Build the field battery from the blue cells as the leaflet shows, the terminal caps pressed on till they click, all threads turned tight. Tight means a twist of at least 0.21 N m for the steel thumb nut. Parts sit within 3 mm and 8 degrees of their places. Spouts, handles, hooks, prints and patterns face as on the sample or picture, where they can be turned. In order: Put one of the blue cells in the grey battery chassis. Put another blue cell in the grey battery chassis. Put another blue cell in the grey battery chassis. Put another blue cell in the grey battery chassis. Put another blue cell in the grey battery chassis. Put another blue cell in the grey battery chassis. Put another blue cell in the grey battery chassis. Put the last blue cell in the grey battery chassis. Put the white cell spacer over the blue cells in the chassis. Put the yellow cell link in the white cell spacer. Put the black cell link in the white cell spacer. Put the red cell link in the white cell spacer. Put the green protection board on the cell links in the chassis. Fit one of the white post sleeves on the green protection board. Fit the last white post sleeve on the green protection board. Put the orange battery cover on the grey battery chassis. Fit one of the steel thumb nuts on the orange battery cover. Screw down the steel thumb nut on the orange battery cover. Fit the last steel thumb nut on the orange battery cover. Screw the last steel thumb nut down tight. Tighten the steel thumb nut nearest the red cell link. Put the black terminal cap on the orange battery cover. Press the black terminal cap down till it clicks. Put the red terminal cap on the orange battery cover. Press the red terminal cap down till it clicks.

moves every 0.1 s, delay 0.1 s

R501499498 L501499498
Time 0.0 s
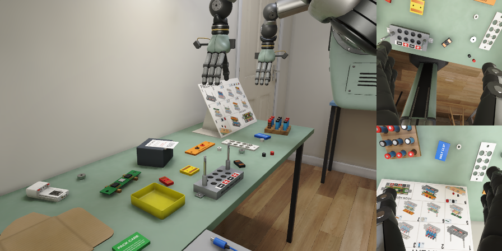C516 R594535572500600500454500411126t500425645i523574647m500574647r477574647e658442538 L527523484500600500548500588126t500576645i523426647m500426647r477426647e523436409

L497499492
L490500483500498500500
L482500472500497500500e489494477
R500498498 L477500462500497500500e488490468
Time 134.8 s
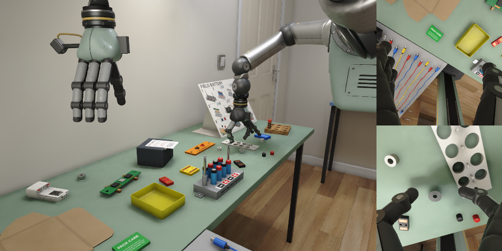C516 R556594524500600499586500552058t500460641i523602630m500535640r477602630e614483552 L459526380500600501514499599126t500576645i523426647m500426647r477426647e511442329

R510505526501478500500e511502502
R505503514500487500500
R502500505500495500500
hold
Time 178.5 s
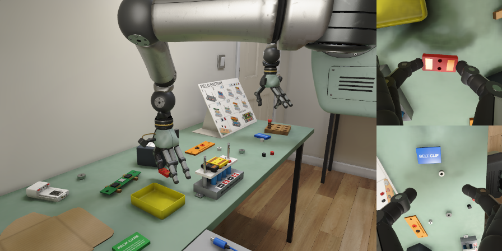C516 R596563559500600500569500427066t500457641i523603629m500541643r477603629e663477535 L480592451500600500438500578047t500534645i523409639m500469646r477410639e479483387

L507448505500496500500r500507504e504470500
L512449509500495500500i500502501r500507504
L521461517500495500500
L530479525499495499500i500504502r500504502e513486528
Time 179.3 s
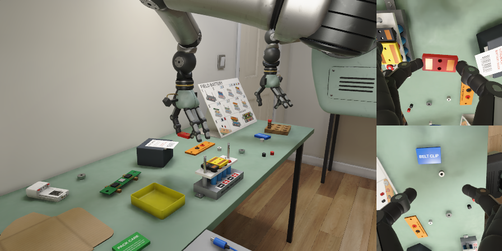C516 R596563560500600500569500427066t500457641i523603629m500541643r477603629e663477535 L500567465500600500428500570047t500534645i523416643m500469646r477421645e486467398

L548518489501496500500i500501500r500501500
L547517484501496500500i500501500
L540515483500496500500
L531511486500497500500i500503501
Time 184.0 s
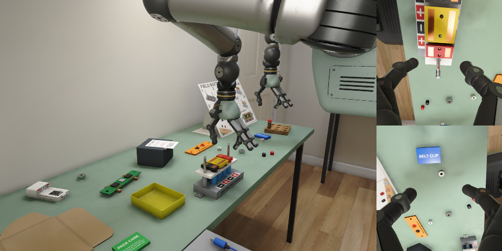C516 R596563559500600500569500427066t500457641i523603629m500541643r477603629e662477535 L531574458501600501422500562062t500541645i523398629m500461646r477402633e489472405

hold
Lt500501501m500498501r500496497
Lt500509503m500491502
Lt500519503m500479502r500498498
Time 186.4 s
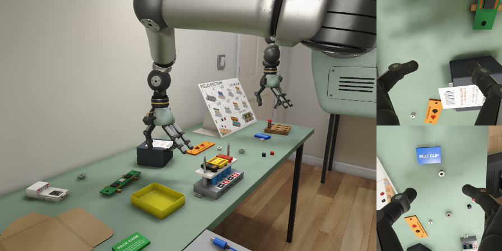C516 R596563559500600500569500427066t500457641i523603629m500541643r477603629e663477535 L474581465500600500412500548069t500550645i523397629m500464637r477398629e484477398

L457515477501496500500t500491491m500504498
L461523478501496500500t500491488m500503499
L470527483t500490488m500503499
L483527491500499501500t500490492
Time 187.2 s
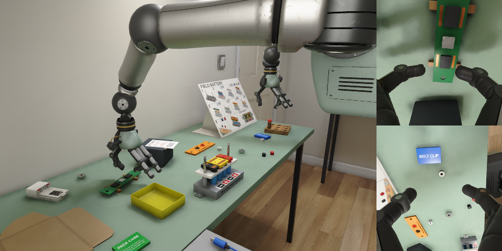C516 R596563559500600500569500427066t500457641i523603629m500541643r477603629e663477535 L449597454500600500409500542041t500533632i523398630m500474630r477398629e482489396

Lt500496497
Lt500496499
L499502500
L495507502t500497499
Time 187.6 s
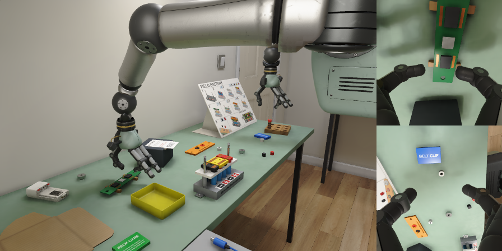C516 R596563559500600500569500427066t500457641i523603629m500541643r477603629e663477535 L449597454500600500409500542040t500532629i523397628m500474630r477398630e482489396

L493512503
L495513502500501500500t500499500e508519512
L499512499e505519507
L501509499
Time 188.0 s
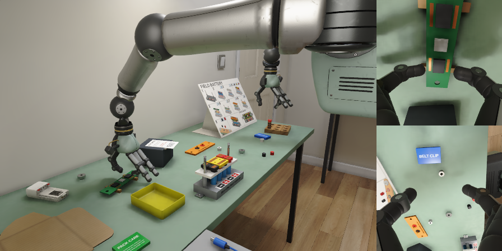C516 R596563559500600500569500427066t500457641i523603629m500541643r477603629e663477535 L447601455500600500409500542038t500529629i523397629m500474630r477398630e485494400

L501505498501500500500
L501502498
hold
hold
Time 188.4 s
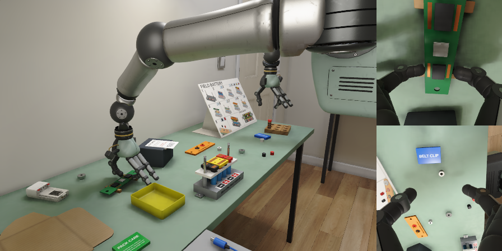C516 R596563559500600500569500427066t500457641i523603629m500541643r477603629e663477535 L447604455500600500409500542038t500529629i523397629m500474630r477398630e485497400

Lt500498500m500501500
Lt500495500m500505500
hold
Lt500498500m500502500
Lt500498499i500502502m500505498r500501500
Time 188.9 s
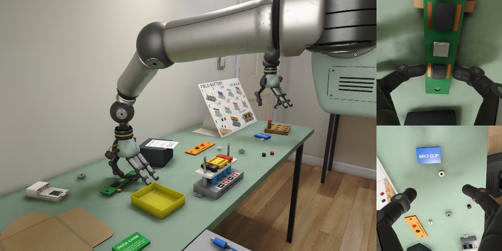C516 R596563559500600500569500427066t500457641i523603629m500541643r477603629e663477535 L447604455500600500409500542034t500527629i523397629m500475631r477398630e485497400

Lt500498498i500504504r500502501
Lt500497498i500505504m500506498r500502502
L500499498i500503503
L500498498
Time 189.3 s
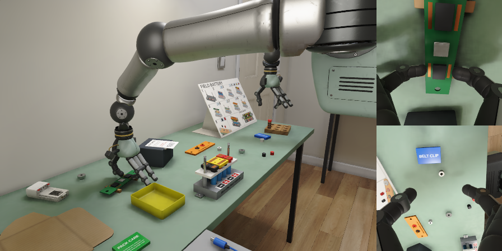C516 R596563559500600500569500427066t500457641i523603629m500541643r477603629e663477535 L447604455500600500409500542033t500527629i523400631m500476630r477403634e485497400

L501497499t500496499i500503502m500507498r500500499
L501495499t500495498i500502502m500508497r500501501
L501494498
L500493498t500493497i500503502m500510496r500505503
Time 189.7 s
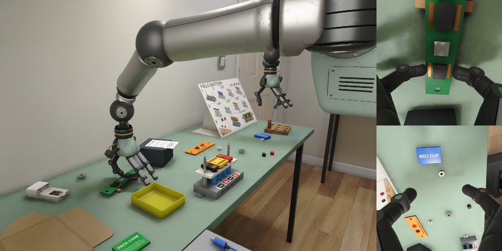C516 R596563559500600500569500427066t500457641i523603629m500541643r477603629e663477535 L447603455500600500409500542033t500527629i523403634m500476630r477402633e485496400

L500489499i500502501r500502502
L501483499t500492497m500511495r500502501
L501481499i500504502m500512495r500504502
L500483498t500491496i500505504m500513494r500501501
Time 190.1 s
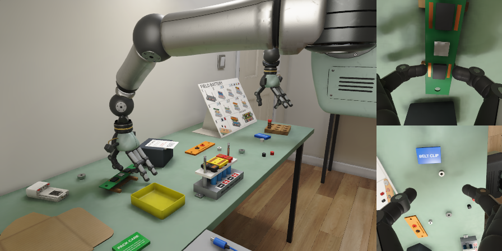C516 R596563559500600500569500427066t500457641i523603629m500541643r477603629e663477535 L447598455500600500409500542033t500527629i523405635m500476630r477405635e484493398

L500490498
L501496498t500490496i500504503m500515494r500496497
hold
Lt500489495i500501500m500517493
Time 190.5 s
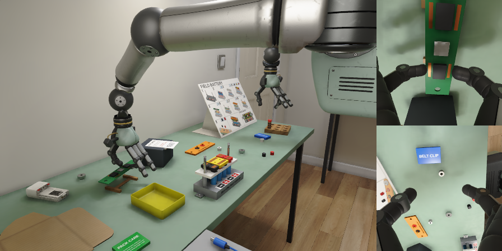C516 R596563559500600500569500427066t500457641i523603629m500541643r477603629e663477535 L447594455500600500409500542033t500527629i523410639m500476630r477406637e483490397

L501498499i500501501m500517492r500502501
L505491501t500488494i500502501m500518491r500503502
L512483505500501500500i500504502m500519490r500504503
L523479511500502500500t500487494i500501501m500520490r500505503
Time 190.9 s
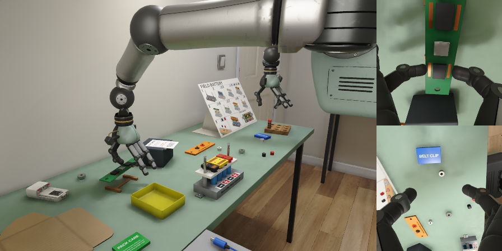C516 R596563559500600500569500427066t500457641i523603629m500541643r477603629e663477535 L448592456500600500410500543033t500526630i523413641m500476631r477408638e483489397

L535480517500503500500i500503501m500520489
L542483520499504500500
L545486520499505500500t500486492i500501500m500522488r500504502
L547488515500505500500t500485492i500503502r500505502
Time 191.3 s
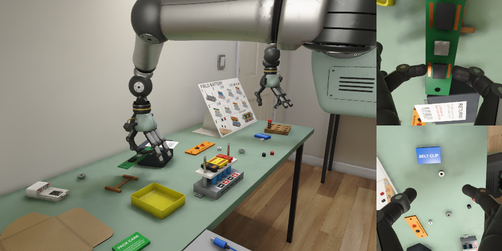C516 R596563559500600500569500427066t500457641i523603629m500541643r477603629e663477535 L464584464500600500412500547033t500526630i523417642m500476631r477413641e483483398

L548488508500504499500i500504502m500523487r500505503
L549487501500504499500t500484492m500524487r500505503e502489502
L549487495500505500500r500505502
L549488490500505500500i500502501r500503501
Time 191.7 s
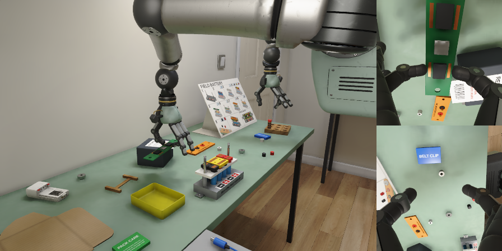C516 R596563559500600500569500427066t500457641i523603629m500541643r477603629e663477535 L485579467499600500415500553033t500526630i523420644m500476631r477418644e484479399

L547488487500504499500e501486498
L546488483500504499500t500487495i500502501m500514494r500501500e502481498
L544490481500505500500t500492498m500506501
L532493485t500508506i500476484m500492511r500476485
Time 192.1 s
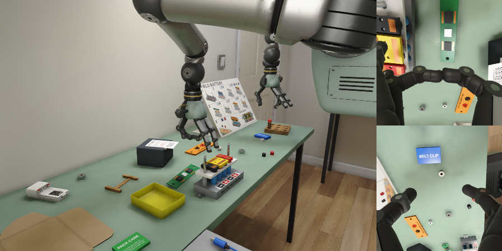C516 R596563559500600500569500427066t500457641i523603629m500541643r477603629e663477535 L503574462500600500419500558000t500513623i523421645m500497620r477421644e485473397

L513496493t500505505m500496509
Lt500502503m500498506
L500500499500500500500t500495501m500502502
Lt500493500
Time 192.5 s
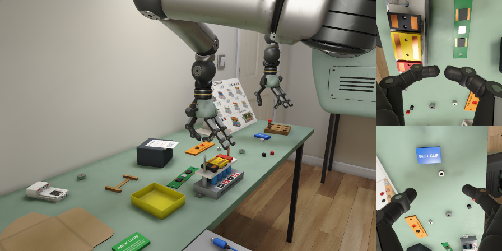C516 R596563559500600500569500427066t500457641i523603629m500541643r477603629e662477535 L512573458499600500420499560005t500516629i523399630m500493630r477399631e485471397

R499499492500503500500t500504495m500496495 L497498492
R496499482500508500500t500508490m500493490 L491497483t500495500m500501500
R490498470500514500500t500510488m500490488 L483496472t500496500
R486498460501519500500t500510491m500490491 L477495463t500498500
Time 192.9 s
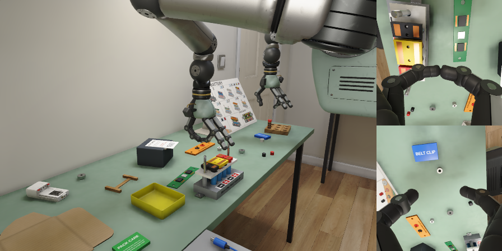C516 R595563556500600500564500423059t500461638i523603629m500537639r477603629e662477535 L510572455499600500420499560000t500510629i523398629m500495631r477398630e483471394

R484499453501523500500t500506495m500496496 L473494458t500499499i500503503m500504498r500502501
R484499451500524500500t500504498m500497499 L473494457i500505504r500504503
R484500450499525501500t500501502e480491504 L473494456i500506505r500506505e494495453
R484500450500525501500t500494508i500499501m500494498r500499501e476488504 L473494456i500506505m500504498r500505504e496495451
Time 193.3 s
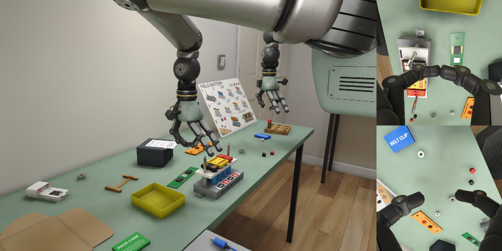C516 R587563534501600501532501405040t500471627i523603629m500529631r477603629e658476536 L497570436499600500420499560000t500509629i523401632m500495631r477401632e478470374

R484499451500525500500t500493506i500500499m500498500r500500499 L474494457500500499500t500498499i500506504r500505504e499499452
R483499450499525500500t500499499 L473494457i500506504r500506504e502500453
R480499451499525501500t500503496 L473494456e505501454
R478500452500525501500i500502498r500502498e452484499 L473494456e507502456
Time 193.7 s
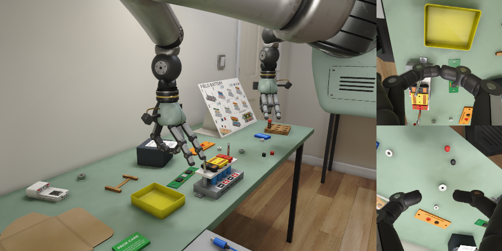C516 R581563516501600501500501400042t500466633i523601631m500526630r477601631e646471538 L486568420500600500420500560000t500510629i523407637m500495631r477406636e477469352

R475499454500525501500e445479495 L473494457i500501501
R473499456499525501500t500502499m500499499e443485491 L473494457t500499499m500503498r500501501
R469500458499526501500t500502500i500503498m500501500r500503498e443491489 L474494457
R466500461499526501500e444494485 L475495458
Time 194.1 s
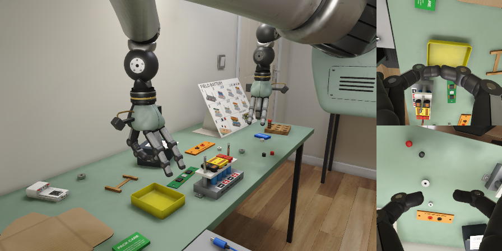C516 R568563493500600501458501409038t500470629i523599632m500526630r477599632e622463537 L472565398500600501420500561000t500510629i523409638m500495631r477409638e481470332

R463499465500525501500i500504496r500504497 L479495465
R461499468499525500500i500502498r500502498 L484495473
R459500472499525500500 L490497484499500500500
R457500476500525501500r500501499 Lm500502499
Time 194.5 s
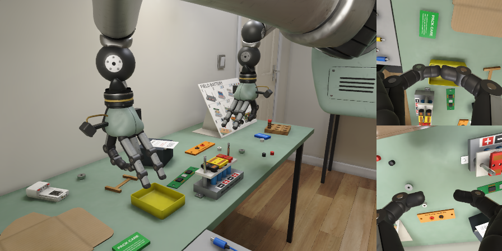C516 R553563480501600500431501428038t500471629i523602629m500527630r477602629e598462529 L464564385500600501420500561000t500510629i523409638m500496630r477409638e486473318

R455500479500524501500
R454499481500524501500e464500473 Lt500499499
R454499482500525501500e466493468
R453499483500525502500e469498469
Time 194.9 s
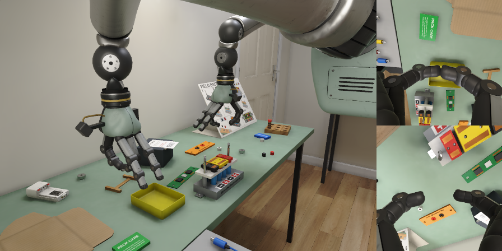C516 R530564469501600500407501463038t500471629i523602629m500527630r477601630e579463518 L463563384500600500420500561000t500510629i523409638m500496631r477409638e487474318

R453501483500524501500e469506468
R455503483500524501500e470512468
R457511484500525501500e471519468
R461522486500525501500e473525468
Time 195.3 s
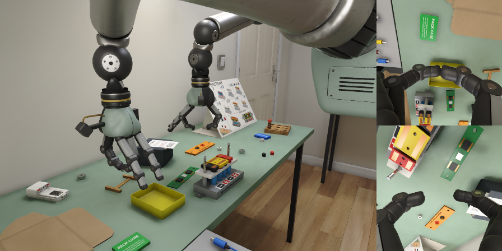C516 R508565462501600500400501500038t500471629i523602629m500527630r477602630e565465503 L463563384500600500420500561000t500510629i523409638m500496631r477409638e487473318

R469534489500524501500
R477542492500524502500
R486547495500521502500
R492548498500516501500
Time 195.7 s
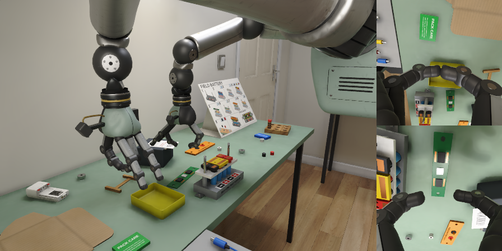C516 R495581457501600500407501537038t500471629i523602629m500527630r477602630e555478491 L463564384500600500420500561000t500510629i523409638m500496630r477409638e487473318

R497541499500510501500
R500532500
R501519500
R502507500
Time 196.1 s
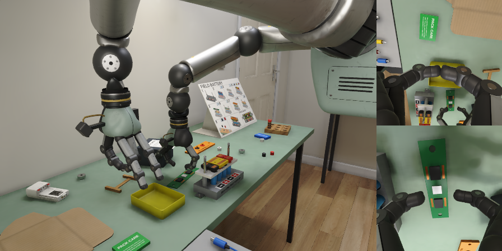C516 R493598456501600499412501548038t500471629i523602629m500527630r477602630e553492486 L463564384500600500420500561000t500510629i523409638m500496631r477409638e487473318

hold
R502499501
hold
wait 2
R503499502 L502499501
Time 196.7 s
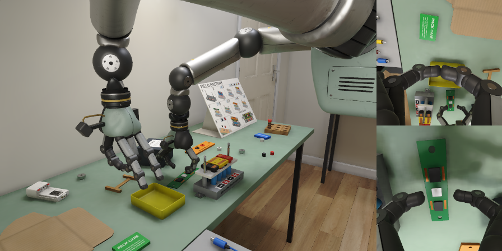C516 R493599456500600499412500548038t500471629i523602629m500527630r477602630e553493486 L463564384500600500420500561000t500510629i523409638m500496631r477409638e487473318

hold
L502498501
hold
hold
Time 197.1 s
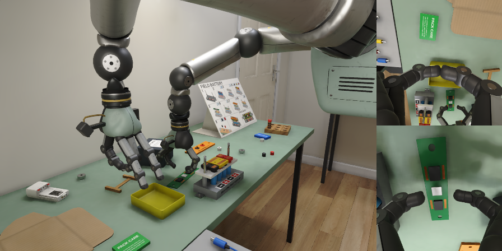C516 R493599457500600499412500548038t500471629i523602629m500527630r477602630e553493487 L463564384500600500420500561000t500510629i523409638m500496630r477409638e487473318

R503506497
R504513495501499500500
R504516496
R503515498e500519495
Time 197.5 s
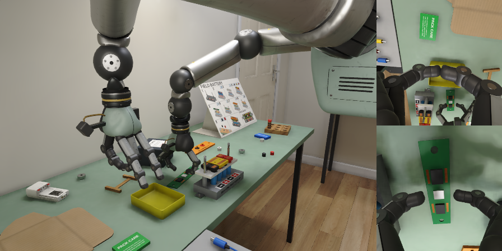C516 R494602456500600500412500547038t500471629i523602629m500527630r477602630e552495486 L463563384500600500420500561000t500510629i523409638m500496631r477409638e487473318

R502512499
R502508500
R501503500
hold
